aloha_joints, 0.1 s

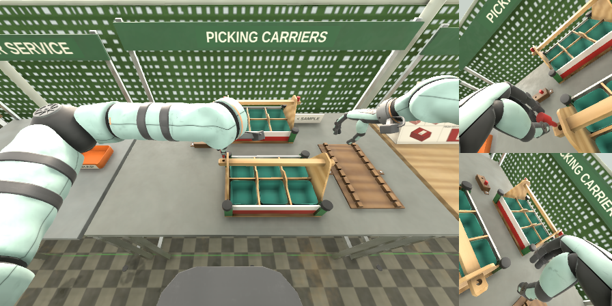R joints 101 98 -99 110 108 -47 25, 500 -358 243, 0 0 -100, 94 34 0, 35, tips 13 16 104, 18 63 105, 4 63 106. L joints 90 36 -68 115 103 -133 155, 459 21 231, 3 -3 -100, -97 -26 -2, 9, tips 13 -27 105, 19 -51 106, 3 -46 105. Torso joints 255. Base. Head 0 42. Camera 135 -2 579, 66 0 -75, 0 -100 0
[1.574, 0.632, -1.182, 2.008, 1.798, -2.316, 2.709, 0.11, 0.013, -0.027, 0.105, 0.019, -0.051, 0.106, 0.003, -0.046, 0.105, 1.763, 1.717, -1.731, 1.921, 1.891, -0.824, 0.441, 0.43, 0.013, 0.016, 0.104, 0.018, 0.063, 0.105, 0.004, 0.063, 0.106, 0.255, 0.000, 0.000, 0.000, -0.001, 0.734]

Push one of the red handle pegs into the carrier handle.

[1.553, 0.624, -1.185, 2.007, 1.774, -2.313, 2.705, 0.00, 0.014, -0.033, 0.103, 0.018, -0.045, 0.104, 0.003, -0.045, 0.105, 1.761, 1.718, -1.732, 1.921, 1.890, -0.820, 0.439, 0.43, 0.012, 0.016, 0.104, 0.018, 0.063, 0.105, 0.004, 0.063, 0.106, 0.256, 0.000, 0.000, 0.000, -0.001, 0.734]
